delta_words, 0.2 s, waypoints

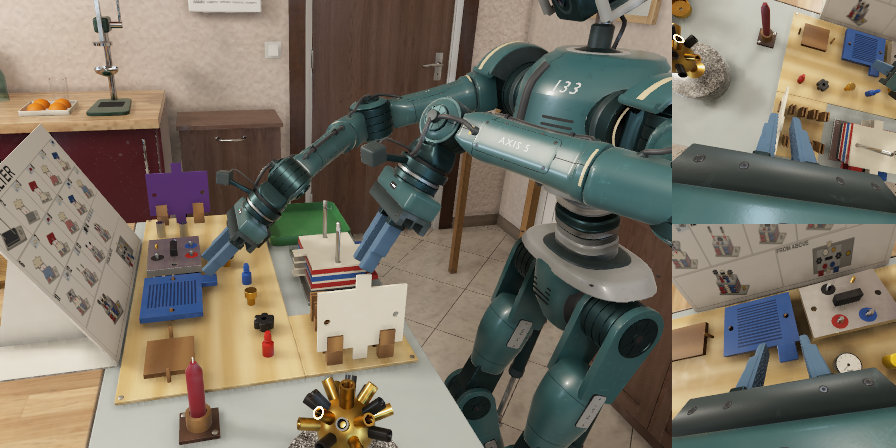R -215 470 861, -68 71 -17, -24 0 97, 44. L 51 350 660, -48 87 -12, -25 0 97, 18. Base. Camera 522, 1 41 91, 100 -2 0

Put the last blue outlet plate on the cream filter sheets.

R down 2 L right 0 tipaway 0
